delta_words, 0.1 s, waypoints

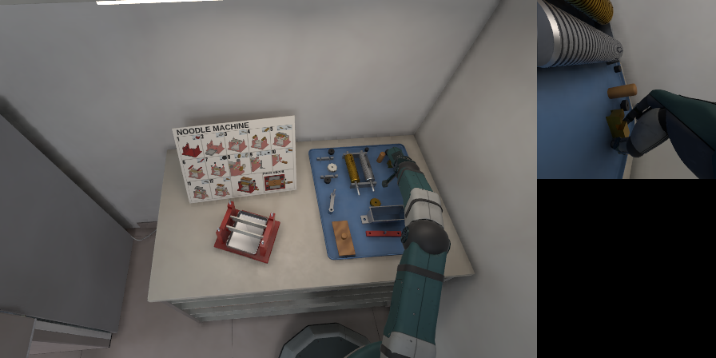R 535 990 697, 49 84 23, -22 -14 96, 17, tips 16 23 125, 15 67 126, 7 44 64. Base. Camera 1012, 0 85 53, 100 0 0

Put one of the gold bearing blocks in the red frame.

R right 1 away 1 close 6t499506500i500493500m499500511 B500500499
